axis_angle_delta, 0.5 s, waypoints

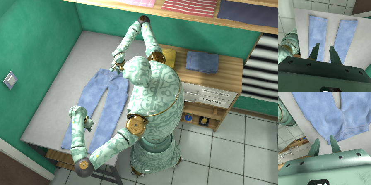R 330 -248 153, 1 1 -100, 99 -16 1, 34. L 388 250 213, 0 0 -100, 99 -11 0, 34. Base. Camera -102 700 1501, 16 -51 -84, -96 -27 -2

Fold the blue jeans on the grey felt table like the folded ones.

right position: -0.6 -6.6 -0.9; rotation: -0.06 0.03 1.00 9.3
left position: -2.2 1.3 -0.1; rotation: 0.00 -0.02 1.00 5.6
base: 0.0 0.0 0.0
